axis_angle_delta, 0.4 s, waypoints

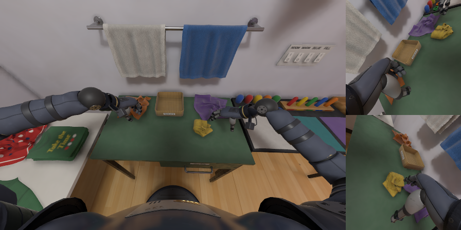R 475 -268 927, 0 0 -100, 61 79 0, 96, tips 15 -12 123, 21 106 124, 4 107 126, -13 107 122, -28 104 102. L 475 189 1004, 1 0 -100, -85 53 -1, 36, tips 15 -21 124, 21 -72 125, 4 -73 125, -13 -72 122, -28 -75 110. Base. Head 0 52. Camera 125 0 1457, 62 0 -79, 0 -100 0

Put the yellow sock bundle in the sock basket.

right position: 3.2 6.8 -2.5; rotation: -0.01 -0.01 1.00 18.2; thumb: 0.0 0.0 0.1; index: 0.0 -0.1 0.0; middle: 0.0 0.0 0.0; ring: 0.0 0.0 -0.1; little: 0.0 0.0 0.0
left position: 0.0 0.0 0.0; gripper: 3.6; thumb: 0.0 0.0 0.0; index: 0.0 0.0 0.0; middle: 0.0 0.0 0.0; ring: 0.0 0.0 0.0; little: 0.0 0.0 0.0
base: 0.0 0.0 0.0
head: 0.1 0.0
